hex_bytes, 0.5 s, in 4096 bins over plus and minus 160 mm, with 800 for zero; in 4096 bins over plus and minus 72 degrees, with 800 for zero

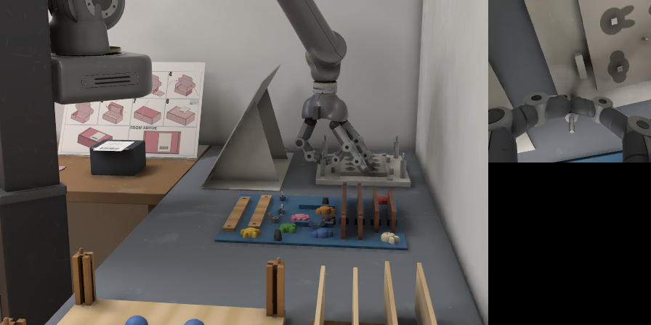R 197 406 1711, 0 100 1, 90 0 -44, 0, tips 0 -11 158, 30 113 166, 0 9 161, -30 114 166. Base. Camera 453, 0 23 97, 100 1 0

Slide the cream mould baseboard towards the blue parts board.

566786808800800800FFF8008327E480074687A8007B87D880077085D800800800
